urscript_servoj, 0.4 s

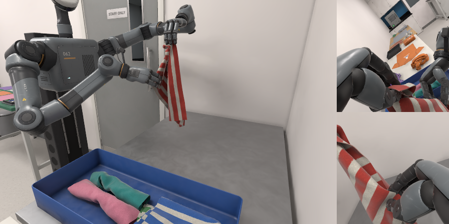R joints 28 26 -45 129 7 -62 109, 519 92 1125, 19 88 -44, 98 -21 1, 0, tips 18 45 120, 24 58 124, 6 58 123, -13 54 121. L joints 107 80 -102 82 -9 69 102, 560 149 1288, 3 -38 -92, -7 92 -38, 0, tips 17 -40 123, 24 -56 124, 6 -56 125, -13 -51 121. Torso joints 689. Base. Camera 975 -640 1260, -45 83 -32, 88 47 0
servoj([0.4901, 0.4573, -0.7856, 2.2472, 0.1181, -1.0771, 1.8945]) # right
rq_move(255) # right
set_thumb([0.018, 0.045, 0.120]) # right
set_index([0.024, 0.058, 0.124]) # right
set_middle([0.006, 0.058, 0.123]) # right
set_ring([-0.013, 0.054, 0.121]) # right
servoj([1.8701, 1.4000, -1.7743, 1.4311, -0.1611, 1.2115, 1.7766]) # left
rq_move(255) # left
set_thumb([0.017, -0.040, 0.123]) # left
set_index([0.024, -0.056, 0.124]) # left
set_middle([0.006, -0.056, 0.125]) # left
set_ring([-0.013, -0.051, 0.121]) # left
set_torso([0.689])
set_base([0.000, 0.000, 0.0000])

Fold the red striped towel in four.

servoj([0.4679, 0.5180, -0.7517, 2.2937, 0.1822, -1.0790, 1.8526]) # right
set_thumb([0.020, 0.062, 0.112]) # right
set_index([0.023, 0.043, 0.118]) # right
set_middle([0.006, 0.052, 0.121]) # right
set_ring([-0.013, 0.055, 0.121]) # right
set_thumb([0.017, -0.043, 0.122]) # left
set_index([0.024, -0.053, 0.123]) # left
set_middle([0.006, -0.055, 0.124]) # left
set_ring([-0.013, -0.052, 0.121]) # left
set_base([0.000, 0.000, 0.0002])
